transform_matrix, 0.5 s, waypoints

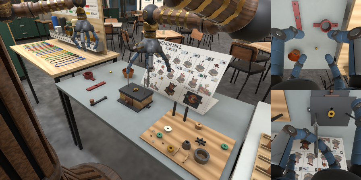R 554 -54 999, 0 -1 -100, 71 71 0, 3, tips 0 -11 162, 116 0 177, 0 12 162, -115 0 177. L 500 461 1049, 0 0 -100, -71 71 0, 88, tips 0 54 179, 54 0 179, 0 -54 179, -53 0 179. Base. Camera -72 -517 1343, 64 57 -52, 67 -74 0
right matrix: -0.707 0.707 0.002 0.554 0.707 0.707 -0.006 -0.054 -0.006 -0.003 -1.000 0.999; gripper: 0.003; thumb: 0.000 -0.011 0.162; index: 0.116 0.000 0.177; middle: 0.000 0.012 0.162; ring: -0.115 0.000 0.177
left matrix: -0.707 -0.707 0.001 0.500 -0.707 0.707 0.001 0.461 -0.002 0.000 -1.000 1.049; gripper: 0.088; thumb: 0.000 0.054 0.179; index: 0.054 0.000 0.179; middle: 0.000 -0.054 0.179; ring: -0.053 0.000 0.179
base: 0.000 0.000 0.000

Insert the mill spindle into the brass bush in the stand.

right matrix: -0.704 0.710 0.000 0.533 0.710 0.704 -0.001 0.013 -0.001 -0.001 -1.000 0.987; gripper: 0.000; thumb: 0.000 0.002 0.152; middle: 0.000 -0.007 0.146; ring: -0.116 0.000 0.177
left matrix: -0.707 -0.707 0.002 0.500 -0.707 0.707 0.001 0.461 -0.002 -0.001 -1.000 1.049; index: 0.053 0.000 0.179; ring: -0.054 0.000 0.179
